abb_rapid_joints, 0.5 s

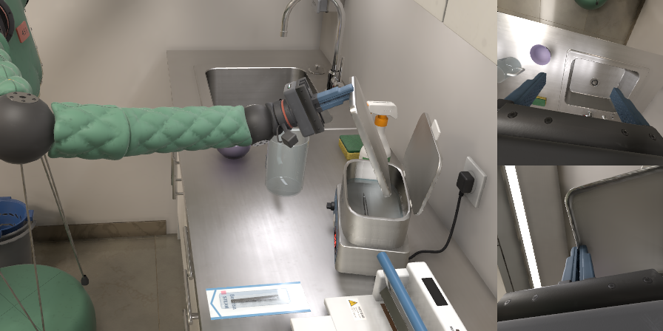R joints 102 74 -114 105 -43 -61 37, 877 -595 1281, 85 -25 47, 45 -12 -88, 3. L joints 114 32 -87 109 115 -97 80, 642 11 1347, 0 0 -100, 0 100 0, 110. Torso joints 731. Camera 465 -1725 1797, 16 84 -51, 99 -15 5
T_ROB_R: MoveAbsJ [102.2,73.9,-114.3,105.0,-43.2,-61.3,36.6], vmax, fine, tool0;
T_ROB_R: g_MoveTo 2.5;
T_ROB_L: MoveAbsJ [114.4,31.7,-87.2,109.1,114.5,-97.5,79.6], vmax, fine, tool0;
T_ROB_L: g_MoveTo 110.0;
Set_torso [730.9];

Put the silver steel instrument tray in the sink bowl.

T_ROB_R: MoveAbsJ [102.7,73.3,-113.9,105.9,-39.9,-60.4,33.4], vmax, fine, tool0;
T_ROB_R: g_MoveTo 0.5;
